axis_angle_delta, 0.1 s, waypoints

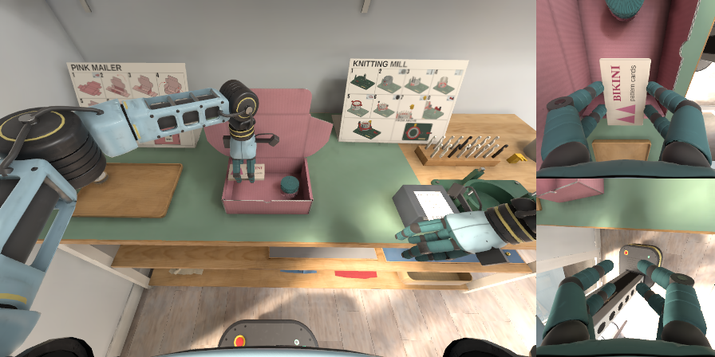R 288 -301 950, 7 53 -85, 5 -85 -53, 30, tips 19 -23 131, 19 23 131, -19 23 131, -19 -23 131. L 530 64 916, -1 1 -100, -100 0 1, 52, tips 19 34 131, 19 -35 131, -19 -35 131, -19 34 131. Base. Head 0 51. Camera 129 -2 1372, 63 0 -78, 0 -100 0

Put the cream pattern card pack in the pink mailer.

right position: 0.0 0.1 0.0; rotation: -0.80 -0.60 -0.03 0.9; index: 0.0 0.1 0.0; middle: 0.0 0.0 0.0; ring: 0.0 0.1 0.0
left position: 0.0 -4.0 -3.0; rotation: -0.30 -0.45 -0.84 1.7; gripper: 3.8; thumb: 0.0 -1.2 -0.2; index: 0.0 2.0 -0.4; middle: 0.0 2.0 -0.4; ring: 0.0 -1.9 -0.4
base: 0.0 0.0 0.0
